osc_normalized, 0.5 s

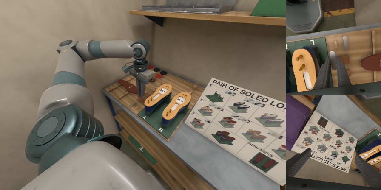R 414 -218 388, 48 26 -84, -47 88 0, 128. L 421 359 142, 0 0 -100, 0 100 0, 15. Base. Camera 114 57 541, 53 49 -69, 68 -73 0

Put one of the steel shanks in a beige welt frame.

[0.002, -0.002, -0.001, 0.000, 0.000, 0.000, -1.00, 0.184, -0.650, 0.233, 0.000, 0.000, 0.000, 0.83, 0.000, 0.000, 0.000]
